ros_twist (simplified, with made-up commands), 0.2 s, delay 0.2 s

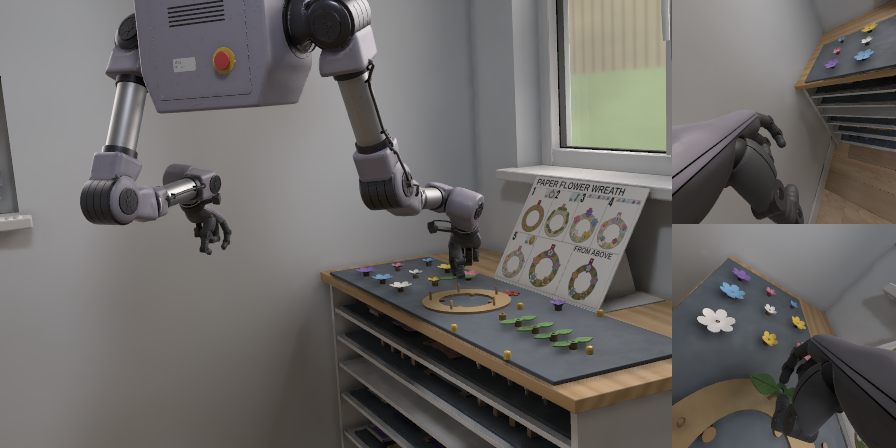R 548 -262 50, 0 0 -100, 92 39 0, 7, tips 15 30 109, 22 58 110, 5 45 64, -12 43 57, -28 40 52. L 306 290 155, 0 0 -100, -99 -15 0, 33, tips 15 -14 111, 24 -79 112, 5 -44 74, -11 -40 66, -27 -38 59. Base. Camera -1310 -872 519, 88 45 -16, 44 -90 -7

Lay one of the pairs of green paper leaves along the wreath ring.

right_twist: {linear: {x: 0.002, y: 0.001, z: -0.008}, angular: {x: 0.01, y: 0.02, z: 0.00}}
right_gripper: {position: 0.000}
right_thumb: {thumb_x: 0.000, thumb_y: 0.000, thumb_z: 0.000}
right_index: {index_x: 0.000, index_y: 0.000, index_z: 0.000}
right_middle: {middle_x: 0.000, middle_y: -0.002, middle_z: 0.007}
right_ring: {ring_x: 0.000, ring_y: 0.000, ring_z: 0.013}
right_little: {little_x: 0.000, little_y: 0.000, little_z: 0.000}
left_twist: {linear: {x: 0.000, y: 0.000, z: 0.000}, angular: {x: 0.00, y: 0.00, z: 0.00}}
left_gripper: {position: 0.033}
left_thumb: {thumb_x: 0.000, thumb_y: 0.000, thumb_z: 0.000}
left_index: {index_x: 0.000, index_y: 0.000, index_z: 0.000}
left_middle: {middle_x: 0.000, middle_y: 0.000, middle_z: 0.000}
left_ring: {ring_x: 0.000, ring_y: 0.000, ring_z: 0.000}
left_little: {little_x: 0.000, little_y: 0.000, little_z: 0.000}
cmd_vel: {linear: {x: 0.000, y: 0.000}, angular: {z: 0.00}}
